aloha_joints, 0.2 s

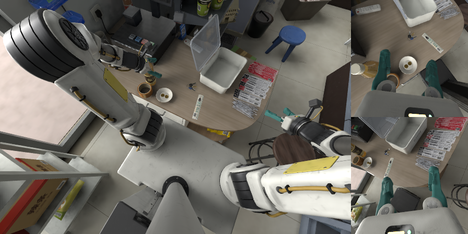R joints 50 9 14 141 -104 -51 -133, 386 -234 300, 59 52 -61, 60 -79 -10, 72. L joints 101 21 52 134 50 42 41, 357 325 286, 59 -43 -68, -69 -71 -14, 72. Torso joints 719. Camera -10 27 834, 32 17 -93, 47 -88 0
[1.762, 0.360, 0.909, 2.343, 0.871, 0.730, 0.712, 1.00, 0.879, 0.156, 0.242, 2.457, -1.809, -0.886, -2.329, 1.00, 0.719]

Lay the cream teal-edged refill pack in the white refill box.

[1.665, 0.329, 0.986, 2.393, 1.055, 0.524, 0.814, 1.00, 0.879, 0.156, 0.242, 2.457, -1.809, -0.886, -2.329, 1.00, 0.719]
